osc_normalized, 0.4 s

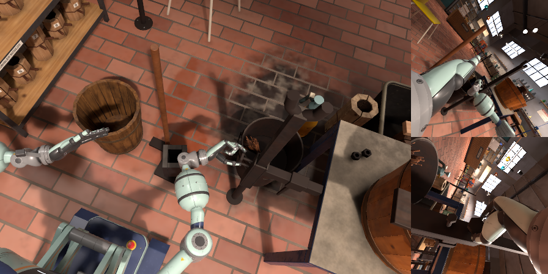R 719 -416 639, -2 -100 -4, 97 -3 22, 24, tips 16 21 124, 14 74 125, 6 45 63, -10 42 56. L 468 46 800, -10 -100 0, -99 10 3, 28, tips 55 -104 75, 26 -140 101, 5 -154 102, -18 -145 97. Camera 291 -354 1719, 39 8 -92, 36 -93 7

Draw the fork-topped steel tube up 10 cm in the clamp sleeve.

[0.000, 0.000, 0.000, 0.000, 0.000, 0.000, 0.46, -0.006, -0.108, 0.025, -0.018, 0.116, 0.020, 0.000, -0.007, 0.007, 0.000, -0.007, 0.007, 0.000, 0.000, 0.000, 0.000, 0.000, 0.000, 0.40, 0.000, 0.000, 0.000, 0.000, 0.000, 0.000, 0.000, 0.000, 0.000, 0.000, 0.000, 0.000]
